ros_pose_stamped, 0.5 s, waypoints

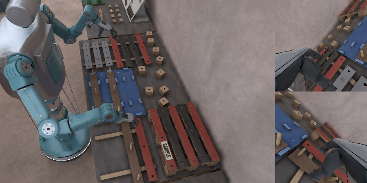R 548 -335 113, 0 0 -100, 98 20 0, 82, tips 15 -2 125, 21 95 126, 4 96 126. L 415 320 231, 0 0 -100, -100 0 0, 96, tips 15 12 123, 21 -106 124, 4 -106 125. Base. Camera 527 -988 1245, 7 62 -78, 100 -5 5
right_pose: {position: {x: 0.5477, y: -0.3346, z: 0.1133}, orientation: {x: 0.632, y: 0.775, z: -0.001, w: 0.001}}
right_gripper: {position: 0.0819}
right_thumb: {thumb_x: 0.0145, thumb_y: -0.0015, thumb_z: 0.1246}
right_index: {index_x: 0.0212, index_y: 0.0952, index_z: 0.1256}
right_middle: {middle_x: 0.0043, middle_y: 0.0957, middle_z: 0.1258}
left_pose: {position: {x: 0.4148, y: 0.3199, z: 0.2307}, orientation: {x: 0.707, y: -0.707, z: 0.000, w: 0.000}}
left_gripper: {position: 0.0960}
left_thumb: {thumb_x: 0.0152, thumb_y: 0.0120, thumb_z: 0.1231}
left_index: {index_x: 0.0212, index_y: -0.1057, index_z: 0.1242}
left_middle: {middle_x: 0.0041, middle_y: -0.1062, middle_z: 0.1253}
base: {forward: 0.0000, left: 0.0000, turn_left: 0.000}

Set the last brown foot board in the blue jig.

right_pose: {position: {x: 0.5734, y: -0.4372, z: 0.1159}, orientation: {x: 0.635, y: 0.773, z: -0.001, w: 0.000}}
right_gripper: {position: 0.0824}
right_thumb: {thumb_x: 0.0146, thumb_y: -0.0014, thumb_z: 0.1246}
right_index: {index_x: 0.0212, index_y: 0.0954, index_z: 0.1256}
right_middle: {middle_x: 0.0044, middle_y: 0.0959, middle_z: 0.1258}
left_pose: {position: {x: 0.4149, y: 0.3199, z: 0.2307}, orientation: {x: 0.707, y: -0.707, z: 0.000, w: 0.000}}
base: {forward: -0.0001, left: 0.0002, turn_left: 0.000}
